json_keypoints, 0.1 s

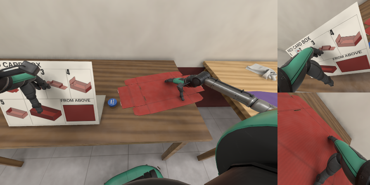R 484 -431 796, 0 -2 -100, 100 8 0, 96, tips 16 -37 105, 27 139 101, 15 148 107, -17 141 102, -31 125 83. L 478 215 989, 0 0 -100, -100 0 0, 96, tips 15 12 123, 21 -106 124, 4 -106 125, -13 -107 122, -28 -104 102. Base. Head -20 42. Camera 126 -27 1306, 62 -26 -74, -34 -94 4
{"right": {"points": [483.1, -428.8, 915.5, 425.8, -436.1, 795.5, 541.4, -426.9, 795.7], "thumb": [16.2, -37.3, 105.0], "index": [27.0, 139.1, 101.3], "middle": [15.2, 147.8, 106.8], "ring": [-17.4, 140.9, 102.0], "little": [-30.7, 125.0, 83.4]}, "left": {"points": [477.5, 215.1, 1108.8, 419.6, 214.8, 988.8, 535.6, 214.7, 988.9], "thumb": [15.1, 12.0, 123.1], "index": [21.1, -105.7, 124.2], "middle": [4.0, -106.2, 125.3], "ring": [-12.5, -106.9, 121.5], "little": [-28.1, -104.4, 102.2]}, "base": [0.0, 0.0, 0.000], "head": [-0.349, 0.734]}

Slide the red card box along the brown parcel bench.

{"right": {"points": [482.5, -433.5, 909.0, 422.7, -440.8, 790.1, 538.4, -432.1, 788.1], "thumb": [14.9, -36.7, 105.0], "index": [26.0, 139.7, 100.7], "middle": [2.2, 147.8, 106.8], "ring": [-17.5, 140.9, 102.0], "little": [-30.6, 124.6, 83.9]}, "left": {"points": [478.4, 213.9, 1108.6, 420.4, 213.7, 988.6, 536.4, 213.7, 988.6]}}
